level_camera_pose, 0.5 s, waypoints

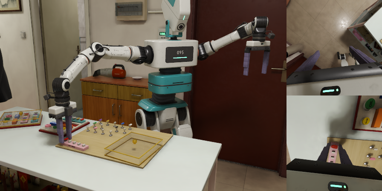R -364 501 1133, 0 100 0, 49 0 87, 37. L 604 225 1388, 0 100 0, -90 0 -44, 128. Base. Camera 538, 0 25 97, 100 0 0
R409625533500600500549500587037 L651556597500600500410500456128 B500500500

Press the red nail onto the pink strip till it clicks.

R409623533500600500549500587037
